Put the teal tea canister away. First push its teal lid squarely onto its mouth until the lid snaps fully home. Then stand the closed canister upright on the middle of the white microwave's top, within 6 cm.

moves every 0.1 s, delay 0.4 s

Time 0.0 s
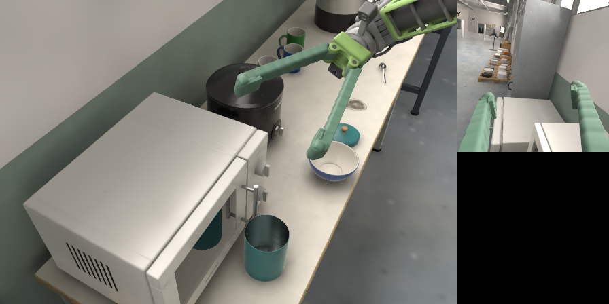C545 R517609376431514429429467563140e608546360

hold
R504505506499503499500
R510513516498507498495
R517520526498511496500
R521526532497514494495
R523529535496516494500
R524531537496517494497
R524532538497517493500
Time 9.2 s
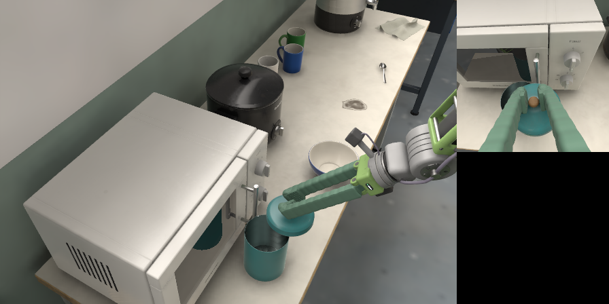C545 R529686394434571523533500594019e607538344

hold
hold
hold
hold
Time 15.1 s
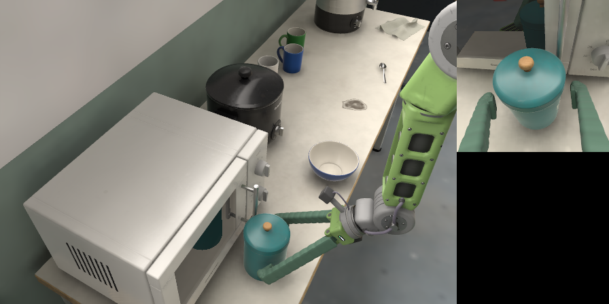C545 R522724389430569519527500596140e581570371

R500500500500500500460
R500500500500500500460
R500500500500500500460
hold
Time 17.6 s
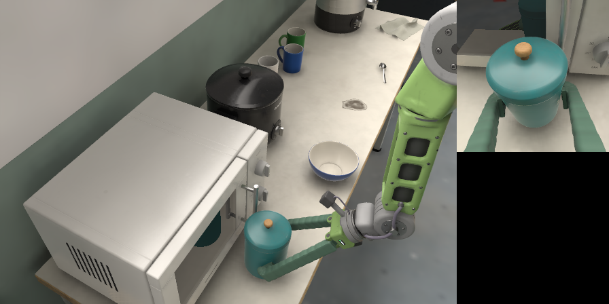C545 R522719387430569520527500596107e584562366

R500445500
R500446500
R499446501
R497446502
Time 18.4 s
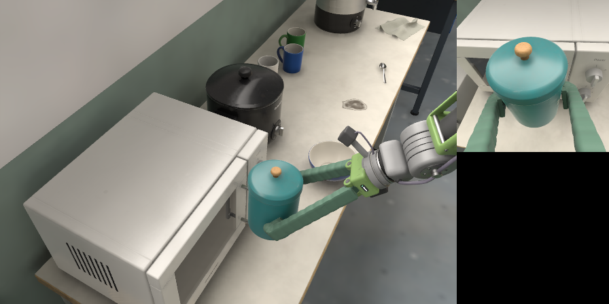C545 R523674386431569520527500596107e611533332

R456480519
R452490521
R451497520
R451500520
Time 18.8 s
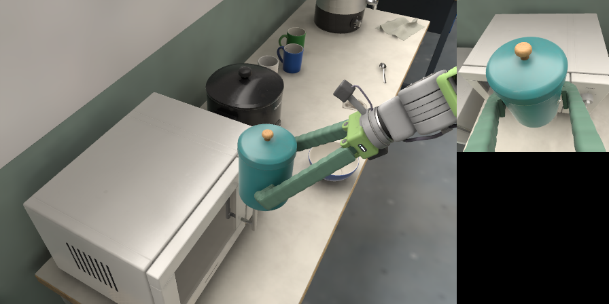C545 R516653389431570520527499596107e620529320

R450500521
R450501521
R451501520
R452502519
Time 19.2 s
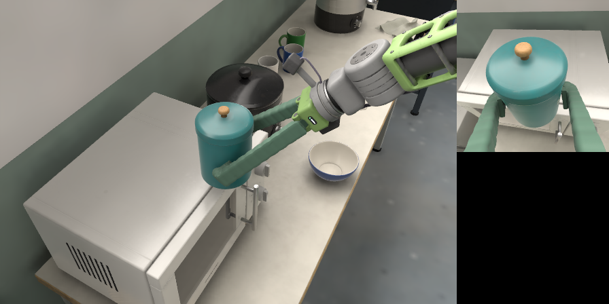C545 R496648397431570519526500596107e609532328

R455505519
R462513515
R471520511
R484519506
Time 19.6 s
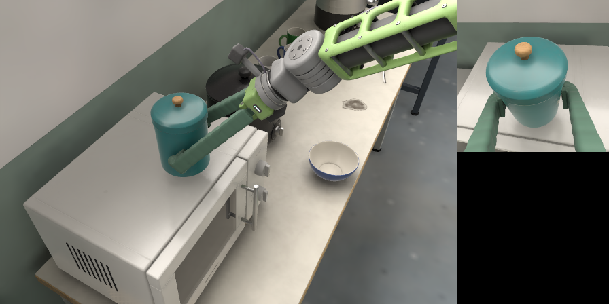C545 R474649407431570519527500596107e594540338

R495516502
R501513500
R502511500
R501506500
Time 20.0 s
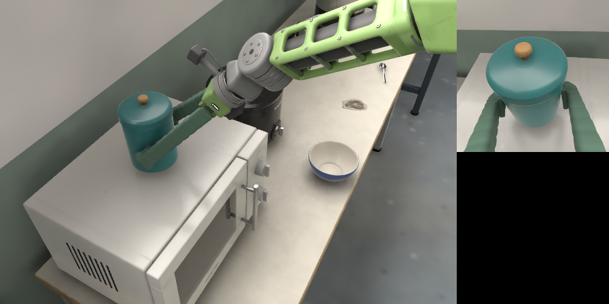C545 R457654414431570519527500596107e581550346

hold
hold
R500503500499500500512
R500502500499500500526
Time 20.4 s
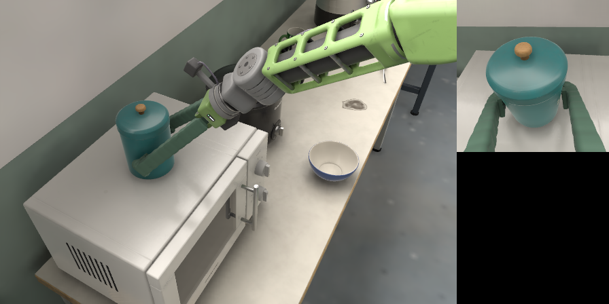C545 R456660415430569520527500596107e579553347

hold
hold
hold
hold
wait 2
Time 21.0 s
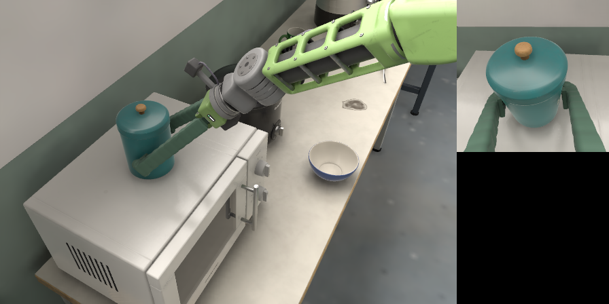C545 R456660415430569520527500596108e579553348

hold
R502499499500500500506
R509495497
R519489495
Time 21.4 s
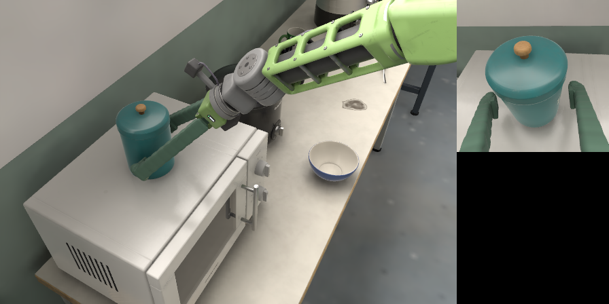C545 R456660415430569519527500596134e579553348

R529482492
R535479491
R537479490500500499500
R536480490
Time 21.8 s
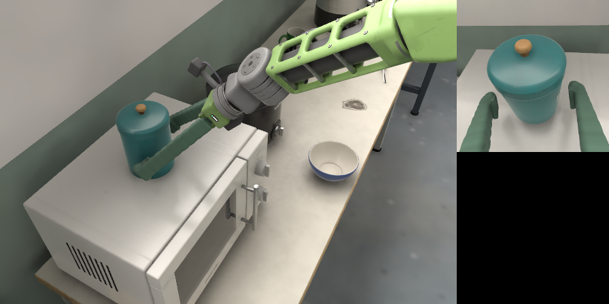C545 R458659414430569519527500596134e580552347

R529484491
R521489494
R510496497
R503499499
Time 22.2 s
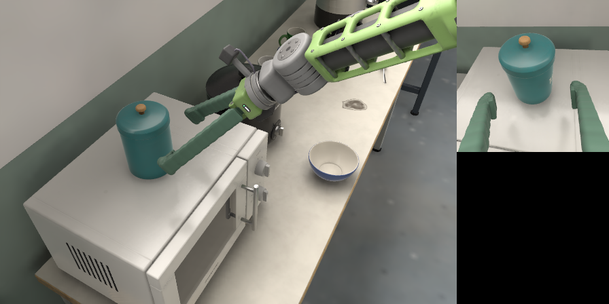C545 R475648409430568520527500596140e595540339

hold
hold
hold
hold
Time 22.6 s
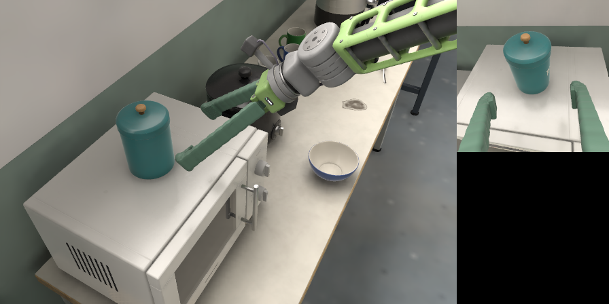C545 R481645407430569520527500596140e599537336

hold
hold
hold
hold
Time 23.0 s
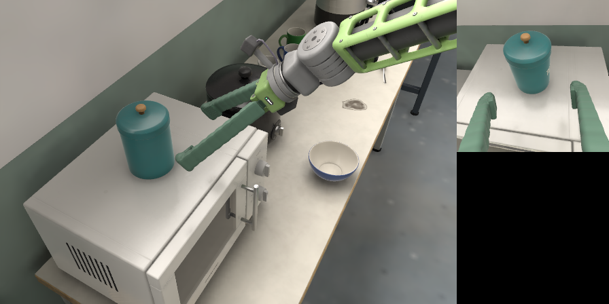C545 R481645408430569520527500596140e599537336

hold
hold
hold
hold
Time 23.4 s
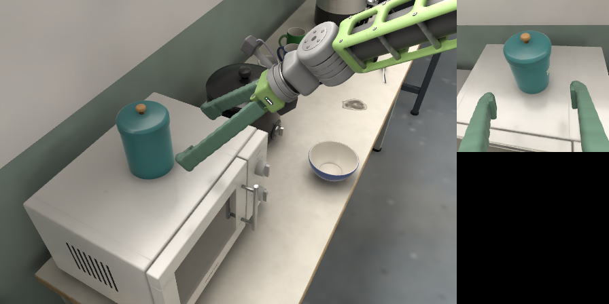C545 R481645408430569519527500596140e599537336

hold
hold
hold
hold
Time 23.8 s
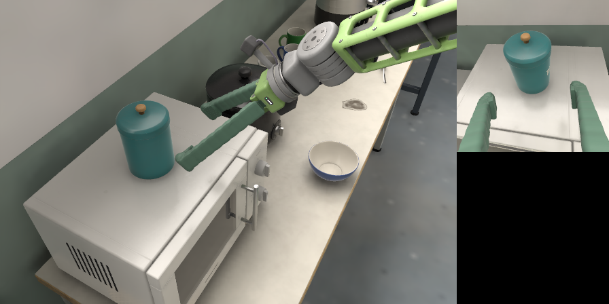C545 R481645408430569519527500596140e599537336

done
